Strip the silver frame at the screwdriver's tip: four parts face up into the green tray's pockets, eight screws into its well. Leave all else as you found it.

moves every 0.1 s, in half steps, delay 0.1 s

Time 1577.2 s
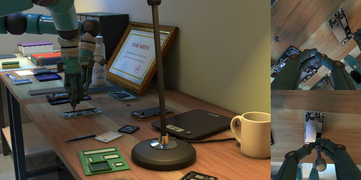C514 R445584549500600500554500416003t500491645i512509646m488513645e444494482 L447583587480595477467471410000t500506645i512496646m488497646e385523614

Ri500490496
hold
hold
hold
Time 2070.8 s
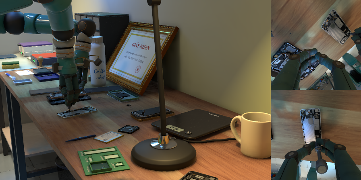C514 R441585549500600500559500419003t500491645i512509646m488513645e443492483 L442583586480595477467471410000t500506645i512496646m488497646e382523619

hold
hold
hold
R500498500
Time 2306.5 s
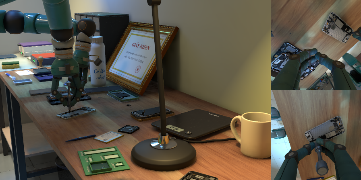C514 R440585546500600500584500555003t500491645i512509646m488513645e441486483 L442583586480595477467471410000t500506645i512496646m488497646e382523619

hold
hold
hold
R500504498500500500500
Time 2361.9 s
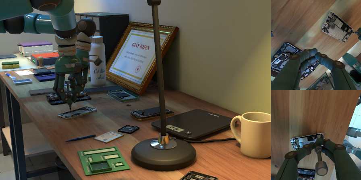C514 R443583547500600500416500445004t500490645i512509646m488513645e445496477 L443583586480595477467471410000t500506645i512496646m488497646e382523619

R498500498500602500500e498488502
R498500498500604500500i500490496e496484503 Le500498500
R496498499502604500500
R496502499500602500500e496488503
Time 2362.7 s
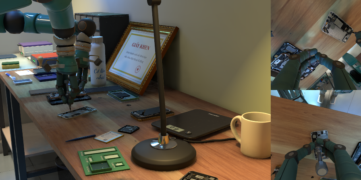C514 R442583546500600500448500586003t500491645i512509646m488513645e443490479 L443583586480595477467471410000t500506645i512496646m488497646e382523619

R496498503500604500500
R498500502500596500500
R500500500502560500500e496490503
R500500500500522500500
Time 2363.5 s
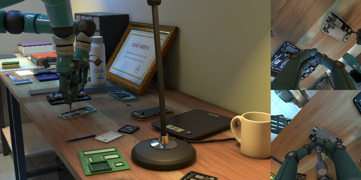C514 R441583546500600499521501598003t500490645i512509646m488513646e442487481 L443583586480595477467471410000t500506645i512496646m488497646e382523619

hold
hold
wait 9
R500500500500544500500
R500500502500588502500e493486509
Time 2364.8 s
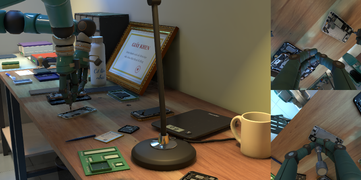C514 R441583546500600500532500595004t500490645i512509646m488513645e442487482 L443583586480595477467471410000t500506645i512496646m488497646e382523619

R501498504502606500500t500516493m500482492
R501498504502606500500t500518491i500492497m500480491
R501500504502606500500t500520490i500490496m500479490e490482516
R501500504500608500500t500521488i500490495m500478489
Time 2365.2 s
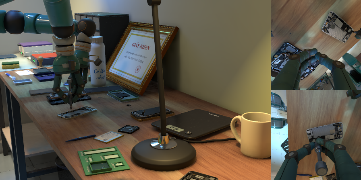C514 R441583547500600500590500545003t500490645i512509646m488513645e440484484 L443583586480595477467471410000t500506645i512496646m488497646e382523619

R501498504500606500500
R502500502502606502500e488482516
R504498501502606500500
R502498502502608500500
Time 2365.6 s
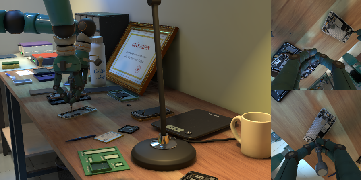C514 R442583548500600500595500468003t500491645i512509646m488513645e438479488 L443583586480595477467471410000t500506645i512496646m488497646e382523619

R502500502500608500500e497496505
R504500499500600500500
R502506498500564500500
R498508498
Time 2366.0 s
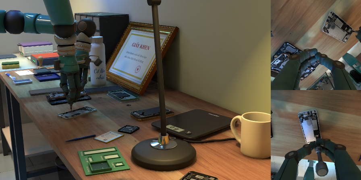C514 R442583548500600500555500416003t500491645i512509646m488513645e437478489 L443583586480595477467471410000t500506645i512496646m488497646e382523619

R498510498t500518491i500492497m500479490
R500510500t500514493i500495498m500482492
R500508500
hold
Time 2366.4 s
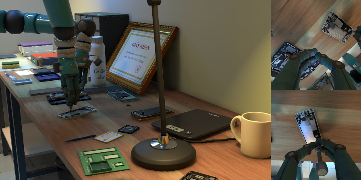C514 R442585547500600499554499416004t500490645i512509646m488513646e437479490 L443583586480595477467471410000t500506645i512496646m488497646e382523619

R500502500
R500504500
hold
Rt500517492i500493497m500481491
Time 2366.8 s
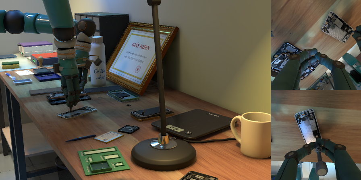C514 R442585547500600499554499416004t500490645i512509646m488513645e437479490 L442583586480595477467471410000t500506645i512496646m488497646e382523619

Rt500519490i500491496m500479490
Rt500521489i500490496m500478489
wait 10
R500498500
R500494500
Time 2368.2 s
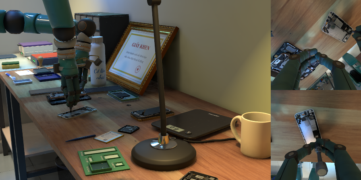C514 R442585547500600499554499416003t500491645i512509646m488513645e437479490 L442583586480595477467471410000t500506645i512496646m488497646e382523619

R500494500t500518491i500492497m500480491
Rt500514493i500496498m500483492
R500500500
R500502500
R500504500i500495498
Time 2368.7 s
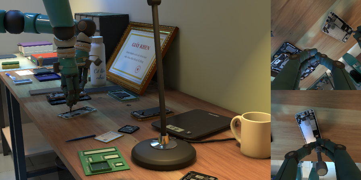C514 R442585547500600499554499416004t500490645i512509646m488513645e437479489 L443583586480595477467471410000t500506645i512496646m488497646e382523619

R500506500
hold
R500504500
hold
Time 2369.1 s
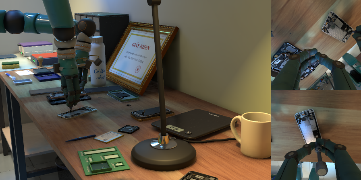C514 R442585547500600499554499416004t500490645i512509646m488513645e437480490 L443583586480595477467471410000t500506645i512496646m488497646e382523619

Rt500515493i500494498m500482492
Rt500518491i500492497m500480491
Rt500520489i500490496m500478490
Rt500521489
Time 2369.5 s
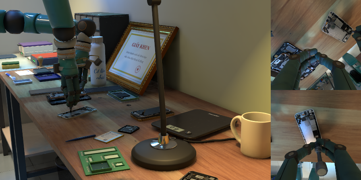C514 R442585548500600499554499416003t500491645i512509646m488513645e437480490 L442583586480595477467471410000t500506645i512496646m488497646e382523619

hold
Rm500478489
hold
hold
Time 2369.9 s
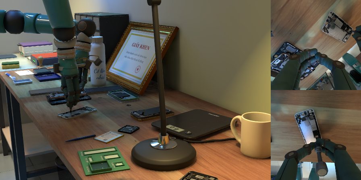C514 R442585548500600499554499416003t500491645i512509646m488513645e437480490 L442583586480595477467471410000t500506645i512496646m488497646e382523619

hold
hold
hold
hold
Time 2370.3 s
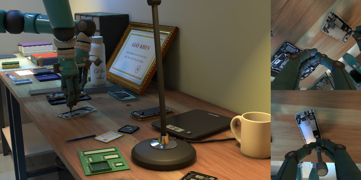C514 R442586548500600499554500416003t500491645i512509646m488513645e437480490 L442583586480595477467471410000t500506645i512496646m488497646e382523619

hold
R500498498
R500492498t500515493i500494498m500482492
Rt500514493i500495498
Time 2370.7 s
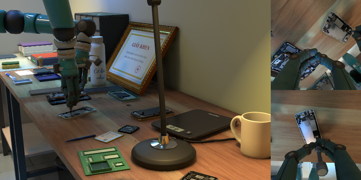C514 R442586547500600499554499416003t500491645i512509646m488513645e437480490 L443583586480595477467471410000t500506645i512496646m488497646e382523619

hold
Ri500495498
R498502500
R498504500
R500504500
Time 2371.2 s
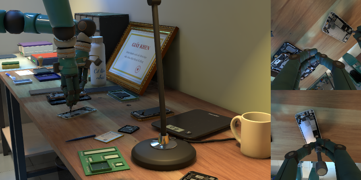C514 R442585547500600499554500416004t500490645i512509646m488513645e437479490 L443583586480595477467471410000t500506645i512496646m488497646e382523619

R502504500
R500504500
hold
Rt500517492i500493498m500481492
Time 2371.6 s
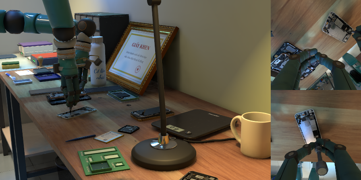C514 R442585547500600499554500416004t500490645i512509646m488513645e437480490 L442583586480595477467471410000t500506645i512496646m488497646e382523619

Rt500519490i500491496m500479490
Rt500521489i500490496m500478490
hold
hold
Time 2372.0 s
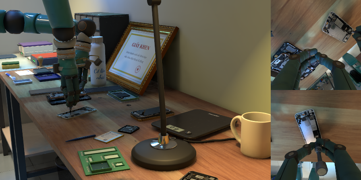C514 R442585547500600499554499416003t500491645i512509646m488513645e437480490 L442583586480595477467471410000t500506645i512496646m488497646e382523619

hold
hold
hold
hold
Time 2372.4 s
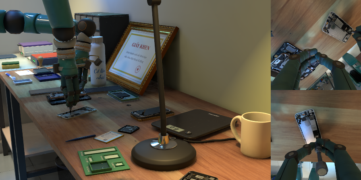C514 R442585547500600499554499416003t500491645i512509646m488513645e437480490 L442583586480595477467471410000t500506645i512496646m488497646e382523619

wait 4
R500498500
R500494500
R500494498t500518491i500492497m500479491
Rt500514493i500495498m500482492
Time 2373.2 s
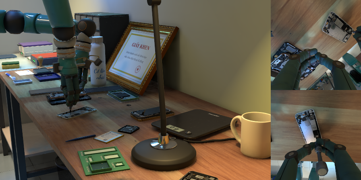C514 R442585547500600499554500416003t500491645i512509646m488513645e437479489 L443583586480595477467471410000t500506645i512496646m488497646e382523619

R500500498
R500504500
hold
R500504500
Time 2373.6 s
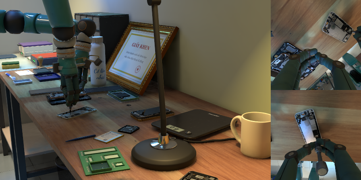C514 R442585547500600499554499416004t500490645i512509646m488513646e437479489 L443583586480595477467471410000t500506645i512496646m488497646e382523619

R500504500
R500504500
hold
Rt500517491i500493497m500481491
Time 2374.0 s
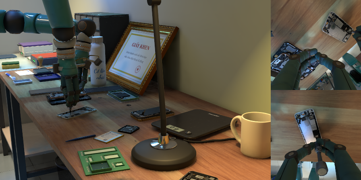C514 R442585547500600499554499416004t500490645i512509646m488513645e437480489 L442583586480595477467471410000t500506645i512496646m488497646e382523619

Rt500519490i500491496m500479490
Rt500521489i500490496m500478490
hold
hold
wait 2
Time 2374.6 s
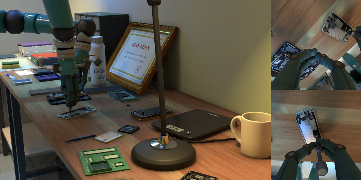C514 R442585547500600499554499416003t500491645i512509646m488513645e437480489 L442583586480595477467471410000t500506645i512496646m488497646e382523619

hold
hold
hold
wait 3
R500504500500472500500e502504500
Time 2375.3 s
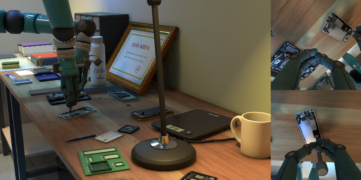C514 R442585547500600499554499416003t500491645i512509646m488513645e437480489 L442583586480595477467471410000t500506645i512496646m488497646e382523619

R498504500500440500500
R498504498500418500500
R498504498498406500500e512518484
R498504498498398500500
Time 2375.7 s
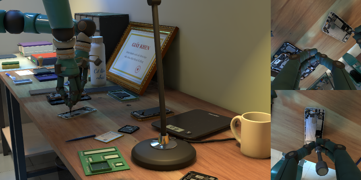C514 R441585547500600500590500456003t500491645i512509646m488513645e439482487 L442583586480595477467471410000t500506645i512496646m488497646e382523619

R497504496498396500500e510518488
R497504496500398500500
R499504496500398500500
R499504496498396500500e508518489
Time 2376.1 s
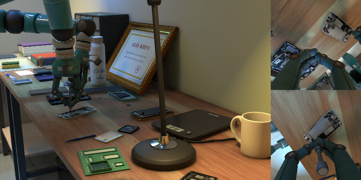C514 R441585547500600500596500529003t500491645i512509646m488513645e441486484 L442583586480595477467471410000t500506645i512496646m488497646e382523619

R501504494498404500500
R499504496498438500500
R502504498500476500500
hold
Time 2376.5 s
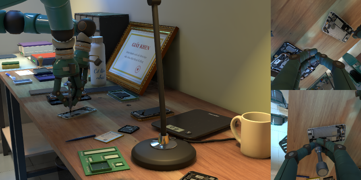C514 R441585546500600500573500569003t500491645i512509646m488513645e442488482 L442583586480595477467471410000t500506645i512496646m488497646e382523619

hold
hold
hold
hold
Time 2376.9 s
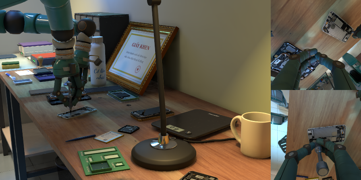C514 R441585546500600500572500569003t500491645i512509646m488513645e442488482 L442583586480595477467471410000t500506645i512496646m488497646e382523619

hold
hold
hold
hold
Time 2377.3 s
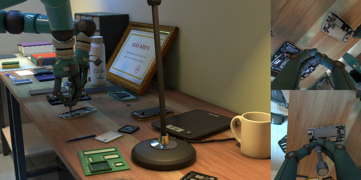C514 R441585546500600500572500569003t500491645i512509646m488513645e442488482 L442583586480595477467471410000t500506645i512496646m488497646e382523619

hold
hold
hold
R500506498498470500500e500502502
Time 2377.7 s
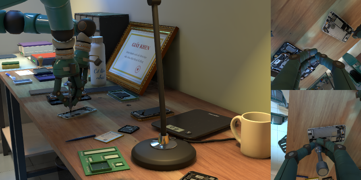C514 R441585546500600500572500569003t500491645i512509646m488513645e442488482 L442583586480595477467471410000t500506645i512496646m488497646e382523619

R499506496498438500500
R501504496498416500500
R501504496500402500500e505512493
R501506496500396500500
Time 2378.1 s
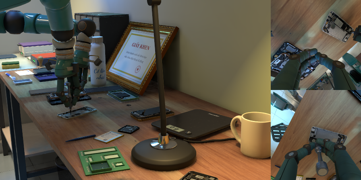C514 R441585546500600500524500597003t500491645i512509646m488513645e443490481 L443583586480595477467471410000t500506645i512496646m488497646e382523619

R501506496498394500500
R503506495498394500500e505514493
R506506497498394500500
R504506497498394500500
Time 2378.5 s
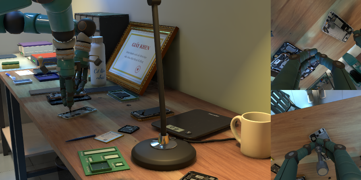C514 R442585545500600500450500586003t500491645i512509646m488513645e444492479 L443583586480595477467471410000t500506645i512496646m488497646e382523619

R502506498498402500500e503512495
R502506498500438500500
R502506500500476500500
hold
